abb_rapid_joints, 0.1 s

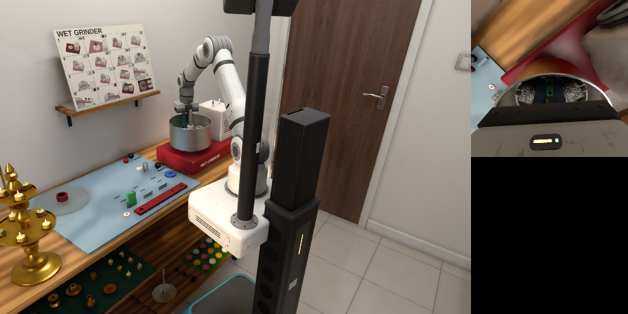R joints 15 39 89 0 52 4, 636 -154 956, 0 0 -100, -32 -95 0, 12. Torso joints 522. Base. Camera -656 809 1611, 62 -64 -46, -69 -72 6
MoveAbsJ [15.0,39.1,89.1,0.1,51.9,3.6], vmax, fine, tool0;
g_MoveTo 12.2;
Set_torso [521.8];
Set_base [0.0,0.0,0.0];

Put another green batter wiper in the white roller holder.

MoveAbsJ [15.0,39.1,89.0,0.1,51.9,3.6], vmax, fine, tool0;
g_MoveTo 22.2;
